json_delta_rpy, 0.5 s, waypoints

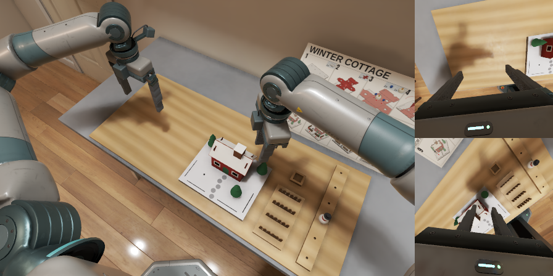R 552 90 177, 1 1 -100, -69 -72 -1, 45. L 458 487 178, 0 0 -100, 15 -99 0, 128. Base. Camera 212 -34 759, 39 38 -84, 67 -74 -2

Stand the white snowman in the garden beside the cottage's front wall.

{"right": {"position": {"x": 8.1, "y": -170.0, "z": -30.5}, "rotation": {"roll": -0.4, "pitch": 0.7, "yaw": 37.3}, "grip": 0.33}, "left": {"position": {"x": -0.1, "y": -0.1, "z": 0.0}, "rotation": {"roll": 0.1, "pitch": 0.0, "yaw": 0.0}}, "base": {"forward": -0.1, "left": 0.2, "turn_left": 0.0}}
